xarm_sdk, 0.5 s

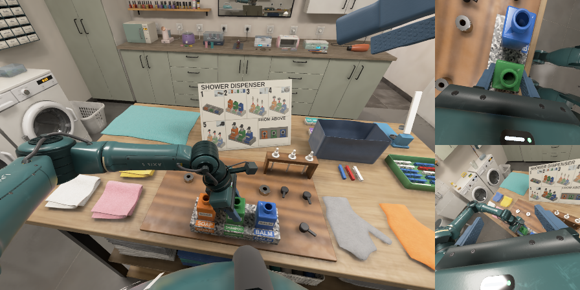R 346 -114 541, 51 71 -49, 71 -67 -23, 110. L 385 -4 102, -1 -41 -91, -100 1 1, 50. Base. Camera 112 12 580, 74 11 -66, 14 -99 0
right.set_servo_cartesian([346.1, -114.2, 540.8, -155.3, -57.4, 25.7])
right.set_gripper_position(850)
left.set_servo_cartesian([384.8, -4.3, 101.9, 179.4, -24.0, -90.1])
left.set_gripper_position(385)
base.move(0.0, 0.0, 0.0)

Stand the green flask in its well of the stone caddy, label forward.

right.set_servo_cartesian([361.6, -118.6, 520.2, -157.3, -56.1, 25.9])
right.set_gripper_position(541)
left.set_servo_cartesian([384.9, -4.3, 98.4, 179.4, -24.0, -90.2])
left.set_gripper_position(524)
